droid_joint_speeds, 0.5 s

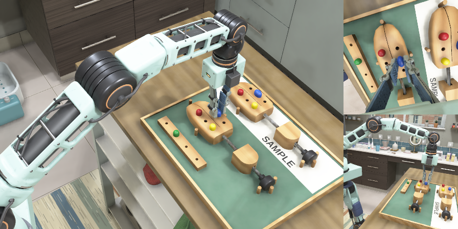R joints -13 51 13 52 -10 77 -80, 643 213 89, 0 0 -100, 97 24 0, 16. Torso joints 424. Base. Camera 232 -545 1012, 23 63 -74, 94 -33 1

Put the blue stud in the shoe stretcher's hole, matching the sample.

[0.00, 0.04, 0.00, 0.04, -0.01, -0.08, 0.00, 1.00, -0.001, 0.000, 0.000, 0.000]
